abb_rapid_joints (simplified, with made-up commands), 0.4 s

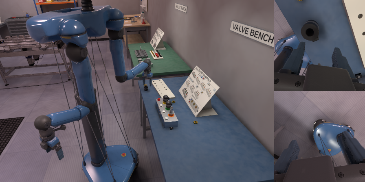R joints 97 -7 120 0 -113 0, 43 -513 152, 0 0 -100, -99 12 0, 94. L joints 68 -3 105 1 -101 20, 208 523 86, 1 -1 -100, 100 -4 1, 60. Torso joints 845. Base. Camera 761 -950 959, -35 78 -52, 92 40 -3
T_ROB_R: MoveAbsJ [97.0,-6.8,120.0,-0.2,-113.3,-0.2], v10, fine, tool0;
T_ROB_R: g_MoveTo 94.0;
T_ROB_L: MoveAbsJ [67.9,-3.5,104.6,0.7,-101.3,20.2], v10, fine, tool0;
T_ROB_L: g_MoveTo 59.8;
Set_torso [844.9];
Set_base [0.0,0.0,0.0];

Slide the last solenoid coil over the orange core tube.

T_ROB_R: MoveAbsJ [96.9,-6.8,120.0,-0.2,-113.3,-0.2], v10, fine, tool0;
T_ROB_L: MoveAbsJ [73.0,-1.4,100.8,0.2,-99.7,35.3], v100, fine, tool0;
Set_base [0.1,0.1,0.0];
